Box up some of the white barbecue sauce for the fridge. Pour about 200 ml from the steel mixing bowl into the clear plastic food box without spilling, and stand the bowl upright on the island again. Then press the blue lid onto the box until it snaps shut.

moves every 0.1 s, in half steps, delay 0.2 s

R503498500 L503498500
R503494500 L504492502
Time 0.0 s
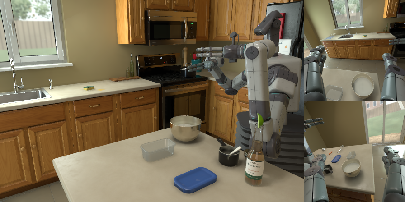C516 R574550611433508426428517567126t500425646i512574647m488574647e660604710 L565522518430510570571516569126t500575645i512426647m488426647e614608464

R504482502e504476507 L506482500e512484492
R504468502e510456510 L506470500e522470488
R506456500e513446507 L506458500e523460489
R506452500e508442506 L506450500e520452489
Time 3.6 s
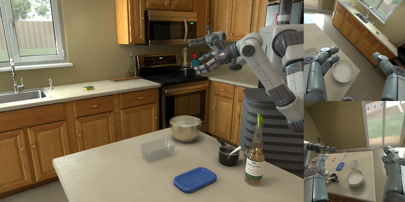C516 R574510611433508426428517567126t500425646i512574647m488574647e666555713 L556538520424542550529453583074t500550646i512459647m488459647e654585471

L525610523520476457500t500491500i500505500m500505500e557514537
L526608522521478458500t500491500i500503500m500503500e555512538
L525610521520478460500t500500499i500502500m500502500e548510540
L515612516518478458500t500491498i500509498m500509498e536510538
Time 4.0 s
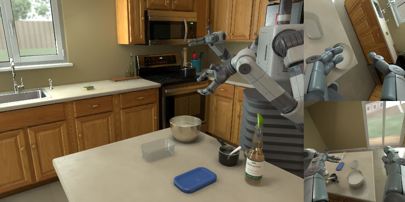C516 R574510611433508426428517567126t500425646i512574647m488574647e666555713 L560563524432558545496436577055t500540646i512467647m488467647e667589479

L508612512520476457500t500497500i500501500m500501500e520510536
L501604510518478461500t500495500e508510534
L500596508517480465500t500497500i500501500m500501500e502510531
L500568506512486475500t500498500i500499500m500499500e497508523
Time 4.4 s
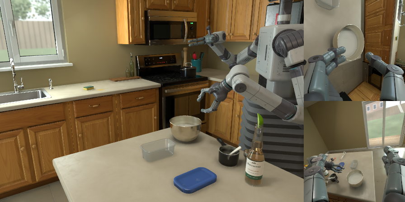C516 R574510611433508426428517567126t500425646i512574647m488574647e666555713 L563589528445571544463432563044t500533645i512472646m488472646e676591488

L500538503508492485500e494504514
L501516501503496492500
hold
hold
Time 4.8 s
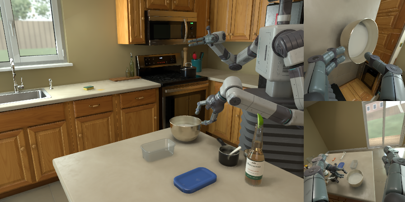C516 R574510611433508426428517567126t500425646i512574647m488574647e666555713 L562602529454576545446435554043t500532645i512471646m488471646e676593493

hold
L501496499
hold
L503494497
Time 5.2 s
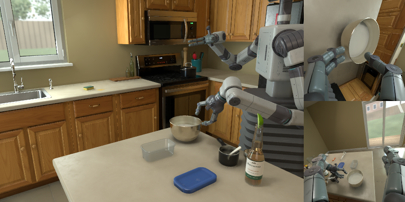C516 R574510611433508426428517567126t500425646i512574647m488574647e666555713 L562603529454577545445436554044t500532645i512471646m488471646e676593494

hold
hold
L501496499
hold
